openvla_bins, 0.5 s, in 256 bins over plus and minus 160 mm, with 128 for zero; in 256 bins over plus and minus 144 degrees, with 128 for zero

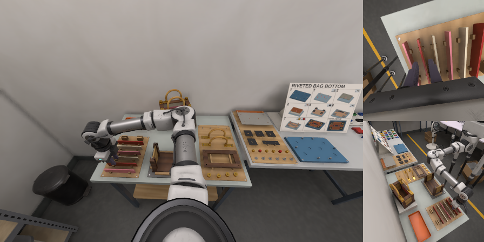R -348 202 659, 0 72 70, 4 -70 72, 24. Base. Camera 669, 0 -72 -70

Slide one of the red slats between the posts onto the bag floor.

129 143 143 128 128 128 55 128 128 128
